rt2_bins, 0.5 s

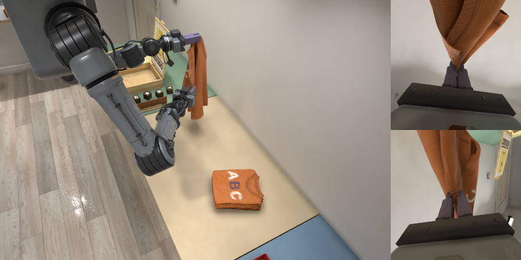R 473 14 1115, 70 70 -18, -71 71 0, 14. L 519 71 1335, 100 -5 4, 5 100 0, 7. Base. Camera 13 -880 1861, 34 62 -71, 90 -44 5

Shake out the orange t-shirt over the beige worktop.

0 128 128 128 128 128 128 235 128 128 128 128 128 128 238 128 128 128
